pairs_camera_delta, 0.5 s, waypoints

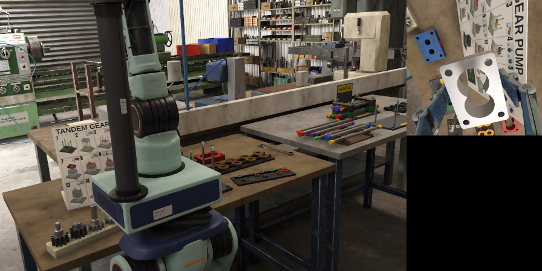R -252 -92 1453, 4 96 28, -57 -20 80, 85. Base. Camera 608, -5 -96 -27

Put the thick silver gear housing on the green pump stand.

position x=+186 y=+40 z=-23 rotation rx=-0.1 ry=+0.2 rz=-0.4 grip=-10
